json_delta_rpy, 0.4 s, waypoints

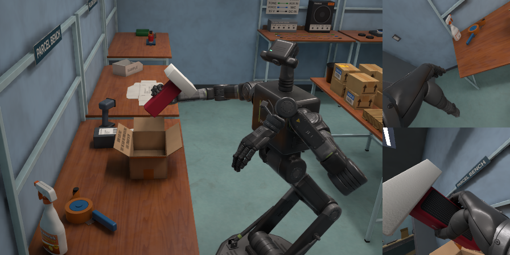R 436 -391 333, 17 98 2, 67 -13 74, 68, tips 16 2 124, 20 85 125, 4 85 126, -12 85 122, -28 89 109. L 376 358 350, 0 0 -100, -100 0 0, 96, tips 15 12 123, 21 -106 124, 4 -106 125, -13 -107 122, -28 -104 102. Base. Camera 1004 1338 1012, -35 -84 -42, -93 37 3

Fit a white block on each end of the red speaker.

{"right": {"position": {"x": 0.1, "y": -0.8, "z": 1.0}, "rotation": {"roll": 0.0, "pitch": 0.1, "yaw": 0.0}, "grip": 0.56, "thumb": {"thumb_x": 2.0, "thumb_y": 44.0, "thumb_z": -7.1}, "index": {"index_x": 0.9, "index_y": -20.8, "index_z": -1.9}, "middle": {"middle_x": 0.5, "middle_y": -9.5, "middle_z": -1.4}, "ring": {"ring_x": 0.1, "ring_y": -3.8, "ring_z": -0.2}, "little": {"little_x": 2.0, "little_y": -4.2, "little_z": 0.9}}, "left": {"position": {"x": 0.1, "y": -0.8, "z": 0.2}, "rotation": {"roll": -0.2, "pitch": 0.0, "yaw": 0.0}}, "base": {"forward": -13.9, "left": -102.8, "turn_left": 5.7}}
